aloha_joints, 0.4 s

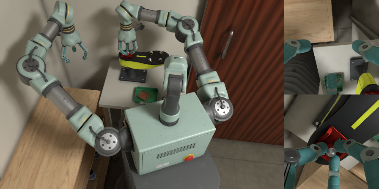R joints 112 6 -98 65 -106 114 35, 555 3 191, 0 0 -100, -97 23 0, 14, tips 0 -16 147, 15 4 147, -9 10 146. L joints 121 37 -104 77 -110 124 -4, 544 261 243, 0 -1 -100, 100 -1 0, 70, tips 0 43 146, 37 -21 147, -37 -21 147. Torso joints 246. Base. Camera -371 238 1069, 57 -20 -79, -31 -95 1
[2.109, 0.640, -1.819, 1.348, -1.924, 2.161, -0.073, 0.49, 0.000, 0.043, 0.146, 0.037, -0.021, 0.147, -0.037, -0.021, 0.147, 1.949, 0.096, -1.718, 1.141, -1.847, 1.997, 0.604, 0.10, 0.000, -0.016, 0.147, 0.015, 0.004, 0.147, -0.009, 0.010, 0.146, 0.246, 0.000, 0.000, 0.000]

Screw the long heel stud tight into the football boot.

[2.108, 0.641, -1.820, 1.346, -1.924, 2.161, -0.075, 0.49, 0.000, 0.043, 0.146, 0.038, -0.022, 0.147, -0.037, -0.021, 0.147, 2.025, 0.109, -1.728, 1.129, -1.810, 2.052, 0.432, 0.23, 0.000, -0.025, 0.146, 0.023, 0.010, 0.146, -0.020, 0.014, 0.145, 0.246, 0.000, 0.000, 0.000]
